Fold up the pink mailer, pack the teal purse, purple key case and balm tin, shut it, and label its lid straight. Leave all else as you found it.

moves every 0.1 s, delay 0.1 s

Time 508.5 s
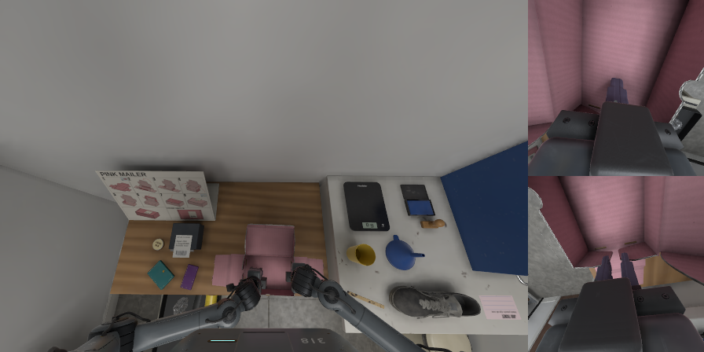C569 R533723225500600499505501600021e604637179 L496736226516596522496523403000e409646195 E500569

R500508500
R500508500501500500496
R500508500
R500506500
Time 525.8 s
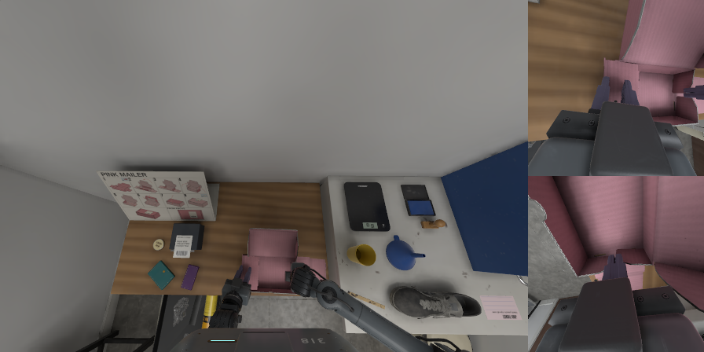C569 R532725226500600501505499600001e605637183 L483718231522574564597487481025e452614134 E500569

hold
L505505497499498502500e501503502
L503504498499494505500e504502502
L502503498499493507500e505502502
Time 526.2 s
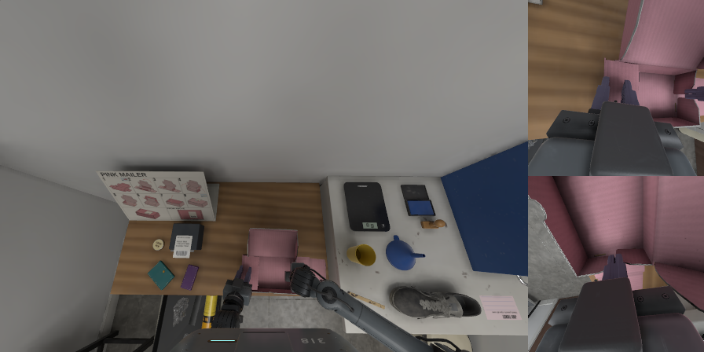C569 R532725226500600501505499600002e605638183 L483718231515575565599492486025e453613134 E500569

R504508497 L501501497499494507537e504502503
L500501497499496504500
R503508497
hold
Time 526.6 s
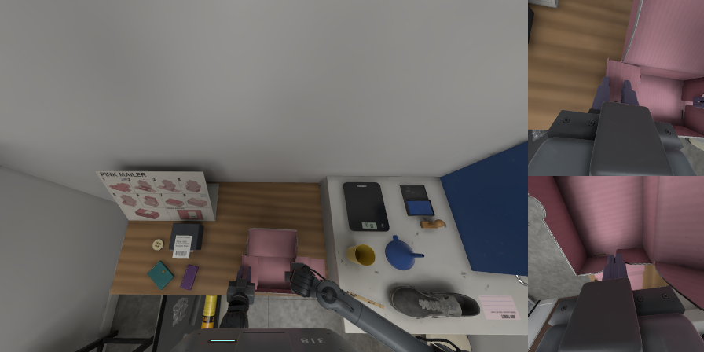C569 R532725226500600501504499600001e605637183 L483718231506575565600499492035e455614135 E500569

hold
hold
hold
L496500500e492503500
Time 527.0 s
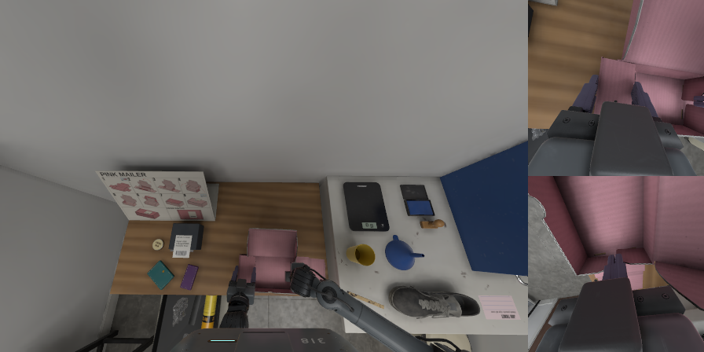C569 R532725226500600501504499600001e605637183 L482719231506576565600499492062e454614135 E500569

L491500500e485504500
L488501500e484504500
L488502500e486504500
L491502500e491503501
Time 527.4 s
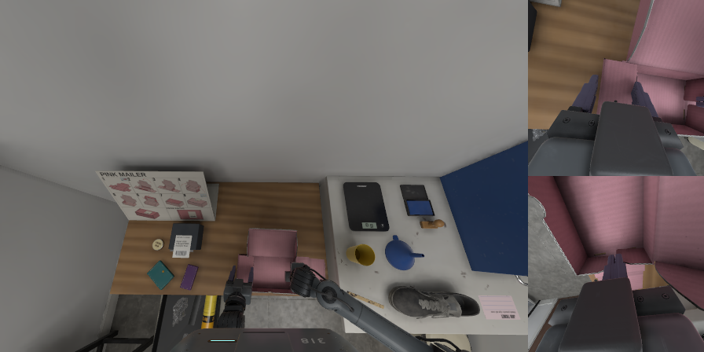C569 R532725226500600501504499600001e605637183 L479718231507576565600498492062e448615135 E500569

L495502500500500500500
L498503500499504496500
L499505502499508492500
L499505502500509490500
